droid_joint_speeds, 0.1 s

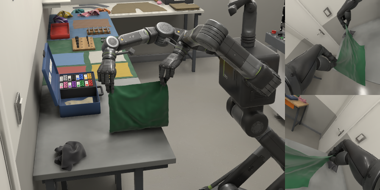R joints 108 10 -115 40 -14 57 114, 646 11 1096, 8 31 -95, 24 92 32, 0, tips 16 43 124, 24 51 126, 5 45 124, -10 43 56, -22 42 51. L joints 134 3 -106 110 90 -101 133, 403 9 1108, 18 13 -98, -79 -58 -22, 0, tips 15 -40 125, 24 -48 125, 8 -49 127, -10 -43 56, -22 -42 51. Torso joints 289. Base. Camera 802 1525 1808, -17 -88 -44, -98 20 -1

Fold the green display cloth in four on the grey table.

[-0.01, -0.07, -0.08, 0.34, -0.05, -0.61, 0.25, 1.00, 0.000, 0.000, 0.000, 0.000, 0.000, 0.000, 0.000, 0.000, 0.000, 0.000, 0.000, 0.000, 0.000, 0.000, 0.000, -0.10, 0.29, -0.12, 0.28, -0.06, 0.04, 0.18, 1.00, 0.000, 0.000, 0.000, 0.000, 0.000, 0.000, 0.000, 0.000, 0.000, 0.000, 0.000, 0.000, 0.000, 0.000, 0.000, 0.000, 0.000, 0.000, 0.00]
